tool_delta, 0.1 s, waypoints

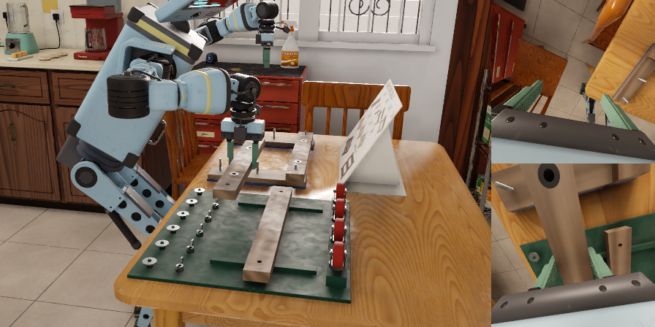R 0 474 1353, 1 100 -1, 98 -1 -19, 54. L 89 319 2171, 0 100 0, 2 0 -100, 110. Base. Camera 1338, 1 33 94, 100 -2 0

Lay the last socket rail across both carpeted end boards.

R539497500500501500486 L500500500500499500500 B500500500
